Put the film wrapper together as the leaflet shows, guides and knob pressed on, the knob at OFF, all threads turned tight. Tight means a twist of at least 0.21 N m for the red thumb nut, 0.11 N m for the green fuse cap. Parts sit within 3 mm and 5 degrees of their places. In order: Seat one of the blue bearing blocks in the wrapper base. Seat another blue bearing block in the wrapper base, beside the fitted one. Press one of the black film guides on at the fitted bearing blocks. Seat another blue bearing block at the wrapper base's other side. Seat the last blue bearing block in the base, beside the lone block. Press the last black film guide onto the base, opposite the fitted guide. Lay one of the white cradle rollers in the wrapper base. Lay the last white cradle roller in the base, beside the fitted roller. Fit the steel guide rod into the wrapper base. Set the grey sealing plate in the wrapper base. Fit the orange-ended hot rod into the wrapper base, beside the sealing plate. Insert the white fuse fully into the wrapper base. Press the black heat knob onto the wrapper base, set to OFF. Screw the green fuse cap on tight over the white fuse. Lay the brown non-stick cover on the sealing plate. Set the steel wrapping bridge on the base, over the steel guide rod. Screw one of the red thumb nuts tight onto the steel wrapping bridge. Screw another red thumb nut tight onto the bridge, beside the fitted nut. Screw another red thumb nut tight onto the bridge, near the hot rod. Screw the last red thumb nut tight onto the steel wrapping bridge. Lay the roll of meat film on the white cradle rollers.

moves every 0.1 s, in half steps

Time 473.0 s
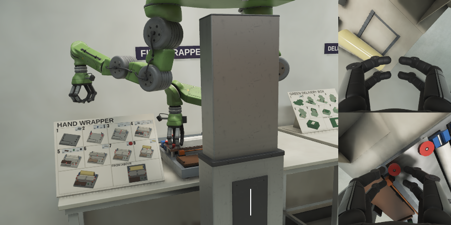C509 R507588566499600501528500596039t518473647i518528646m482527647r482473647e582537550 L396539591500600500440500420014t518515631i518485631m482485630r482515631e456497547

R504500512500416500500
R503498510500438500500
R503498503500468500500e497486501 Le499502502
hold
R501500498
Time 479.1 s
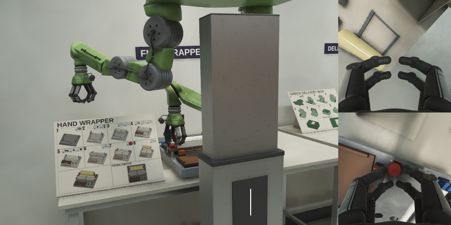C509 R506589570499600500437499578033t518476647i518524646m482513644r482487644e578550552 L396539591500600500440500420014t518515631i518485631m482485630r482515631e456497547

Rt501494500i500505500m500516503r500485503
Rt500499500m500510502r500490502
Rr500494501
Rt500501500
R500500500500488500500m500502500
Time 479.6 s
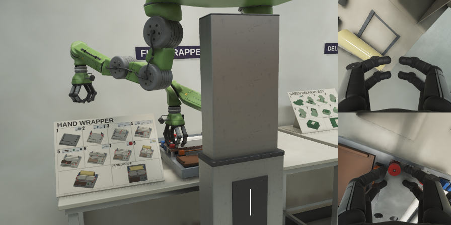C509 R506589570499600500437499578039t518472647i518528646m482526647r482474646e578550552 L396539591500600500440500420014t518515631i518485631m482485630r482515631e456497547

R499500502500468500500m500501500
R496498505500442500500
R492498506500416500500
R487498506500402500500
R486498504500396500500
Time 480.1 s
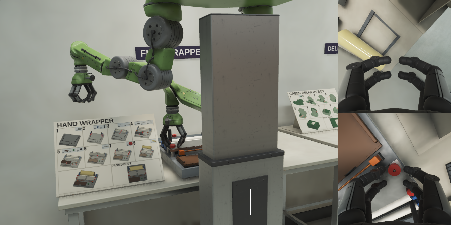C509 R504589572499600499405500530039t518472647i518528646m482527647r482473646e575548552 L396539591500600500440500420014t518515631i518485631m482485630r482515631e456497547

R485498499500394500500
R487498495500394500500
R487498494500396500500
R488498492500396500500
R491500489500396500500
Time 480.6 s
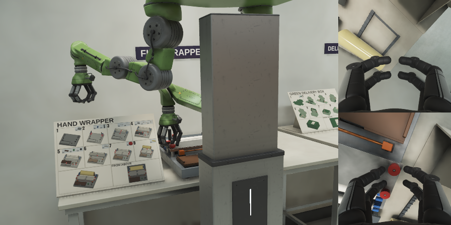C509 R499589571501600499421500438039t518472647i518528646m482527647r482473646e571546553 L396539591500600500440500420014t518515631i518485631m482485630r482515631e456497547

R494500487500394500500
R495498484500394500500
R498498482500396500500
R501498484500396500500
R504498482500394500500
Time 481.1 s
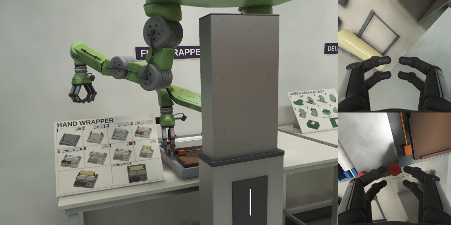C509 R498589567502600500506500400039t518472647i518528646m482527647r482473646e571543552 L396539591500600500440500420014t518515631i518485631m482485630r482515631e456497547

R508500484500396500500
R511500485500396500500
R513498486500396500500
R515498488500394500500
R516500491500394500500
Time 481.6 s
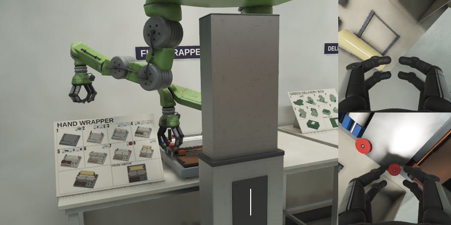C509 R500589563501600501590500457039t518472647i518528646m482527647r482473646e574541551 L396539591500600500440500420014t518515631i518485631m482485630r482515631e456497547

R519500494500396500500
R520500498500396500500
R519498500500396500500
R518498504500396500500
R517500506500396500500
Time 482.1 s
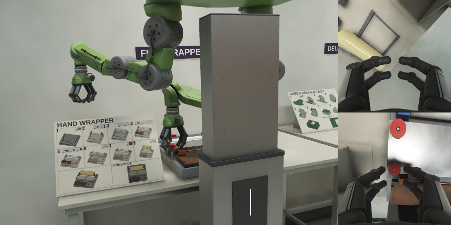C509 R505589564499600501587500550039t518472647i518528646m482527647r482473646e579539550 L396539591500600500440500420014t518515631i518485631m482485630r482515631e456497547

R514500509500394500500
R511498510500394500500
R511498512501396498500
R507500515501396498500
R506500515500406500500
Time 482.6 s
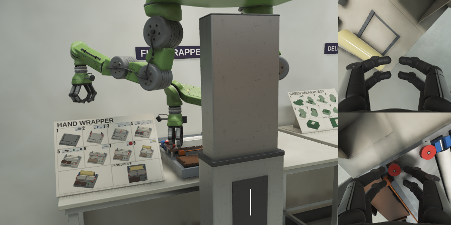C509 R507589567499600501518500598039t518472647i518528646m482527647r482473646e582536550 L396539591500600500440500420014t518515631i518485631m482485630r482515631e456497547

R503500510500426500500
R502498505500454500500
R502498501500480500500
hold
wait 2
Rt500506500i500495500m500495500r500505500
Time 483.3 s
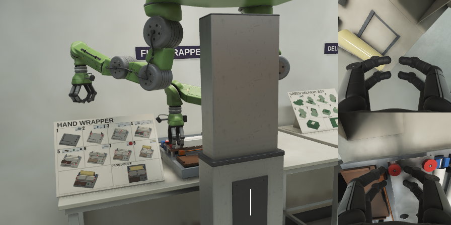C509 R507589568499600500481500598039t518472647i518528646m482527647r482473646e582534550 L396539591500600500440500420014t518515631i518485631m482485630r482515631e456497547

Rt500511500i500489500m500489500r500511500
Rt500512500i500488500m500488500r500511500
Rt500505500i500492500m500492500
Rt500508496i500488495m500489495r500511495
Rt500521490i500470485m500474486r500526487
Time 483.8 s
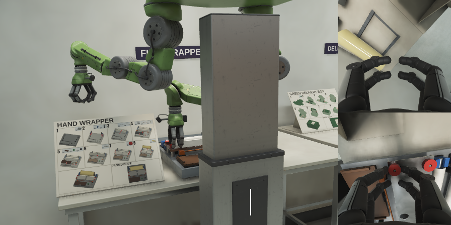C509 R507589568499600500481500598024t518480647i518521648m482516647r482484646e582534550 L396539591500600500440500420014t518515631i518485631m482485630r482515631e456497547

Rt500531482i500457472m500463474r500537475
Rm500470480r500530480
R505498498500510500500t500533482i500456472m500471481r500529481
R506496496501530503500m500472482
R505496491501558503500
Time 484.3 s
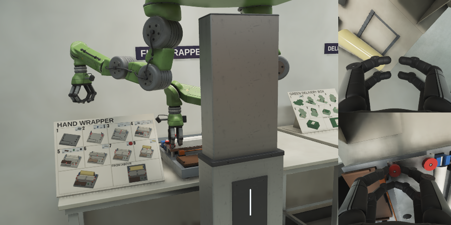C509 R506589568499600500486500599020t519483645i518519646m482505640r482495641e582535550 L395539591500600500440500420014t518515631i518485631m482485630r482515631e456497547

R505498487500582500500
R501496485500598500500
R499496485500604500500
R497498484499604502500
R494498485499604502500
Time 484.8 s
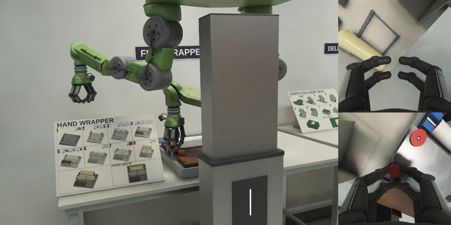C509 R505589565500600501568500573019t519483645i518519646m482505641r482495641e581538550 L396539591500600500440500420014t518515631i518485631m482485630r482515631e456497547

R491496489500604500500
R491496490500604500500
R490498492502604501500
R487498494502604501500
R488496498500602500500
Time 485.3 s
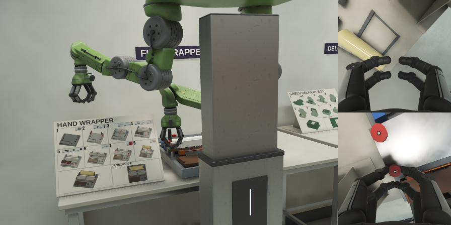C509 R502589564501600502599499488019t519483645i518519646m482505641r482495641e576541550 L396539591500600500440500420014t518515631i518485631m482485630r482515631e456497547

R487496500499602502500
R489496502499604502500
R490496505499604502500
R491496508500604500500
R492496510500604500500
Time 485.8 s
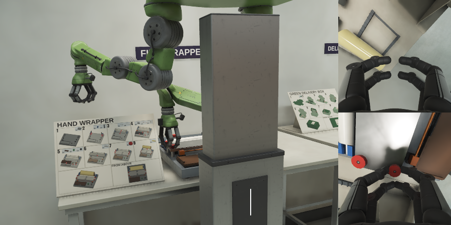C509 R499589566502600500550499413019t519483645i518519646m482505641r482495641e572543551 L396539591500600500440500420014t518515631i518485631m482485630r482515631e456497547

R494496511500604500500
R498496512499604502500
R500496513501604503500
R502496513502604501500
R506498513500604500500
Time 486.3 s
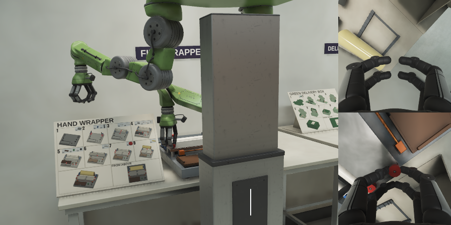C509 R499589569501600499459500409020t518483645i518519646m482505641r482495641e571545553 L396538591500600500440500420014t518515631i518485631m482485630r482515631e456497547

R509498511500604500500
R512498508500592500500
R511498504500572500500
R508496501499548502500
R504498499
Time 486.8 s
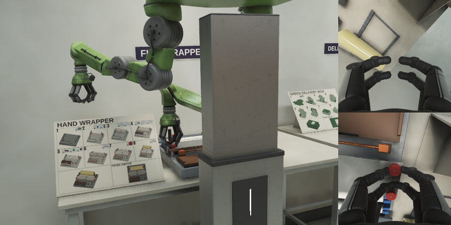C509 R501589572500600498409499458019t517483645i518518645m482505641r482495641e573547553 L396539591500600500440500420014t518515631i518485631m482485630r482515631e456497547

R503498499500508500500
hold
hold
R503498499500518500500
R506498500500536500500
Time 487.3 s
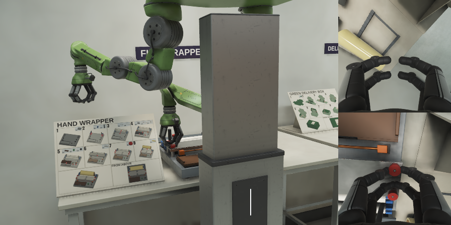C509 R501589572500600499407500464019t517483645i518518645m482505641r482495641e573547553 L396539591500600500440500420014t518515631i518485631m482485630r482515631e456497547

R508498501500544500500
R507498498500540500500
R505498498500526500500
hold
R503498499
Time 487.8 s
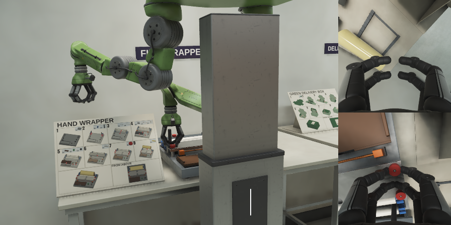C509 R502589572500600498401500488019t516483645i518518645m482505641r482495641e573547553 L396539591500600500440500420014t518515631i518485631m482485630r482515631e456497547

hold
Rt502525488i499465481m500478486r500522486
Rt501509497i500487496m500492496r500508496
Rt500499500i500500501m500500501r500500501
Rt500499500i500501500m500501500r500499500
Rt500499500i500502500m500501500r500499500
Rt500499499i500502499m500502499r500499499
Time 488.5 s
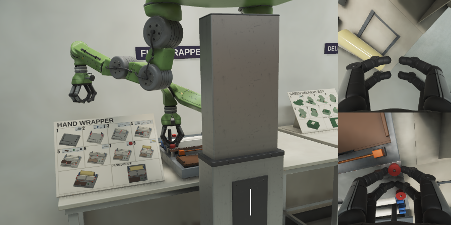C509 R502589572500600498401500489024t516480646i518520646m482507642r482493642e573547553 L396539591500600500440500420014t518515631i518485631m482485630r482515631e456497547

Rt501495500i500505500m500507501r500493501
Rt502493500i500506500m500512503r500487503
Ri500504501m500514504r500486504
Rt501499500i500501500m500511503r500489503
Rm500507502r500493502
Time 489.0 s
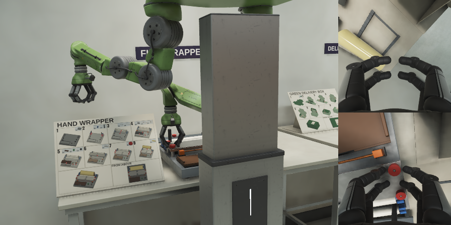C509 R502589572500600498401500489036t518474646i518526647m482519645r482481645e573547553 L396539591500600500440500420014t518515631i518485631m482485630r482515631e456497547

R503500499i500499500m500504501r500496501
R503502499t500501501
hold
hold
Rr500499501
Rr500498501
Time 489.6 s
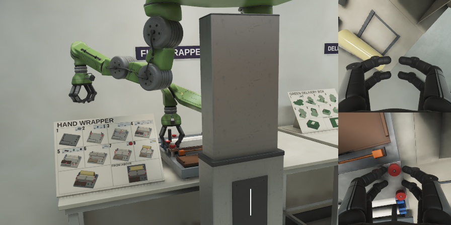C509 R502589572500600499401500489033t518475647i518525647m482524646r482476646e573547553 L396539591500600500440500420014t518515631i518485631m482485630r482515631e456497547

R504496499t501499500e496512501
R504480499e493508502
R505458504r500499500
R513440523501494503500
R529442546500486500500
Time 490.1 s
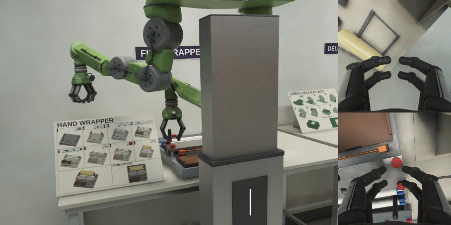C509 R504580576499600499401499486034t519475647i518525647m482524646r482475647e573547554 L396539591500600500440500420014t518515631i518485631m482485630r482515631e456498547

R544464570500480500500
R553490588500476500500
R556506597503474499500
R556510597503472499500r500501500
R556512595502472501500
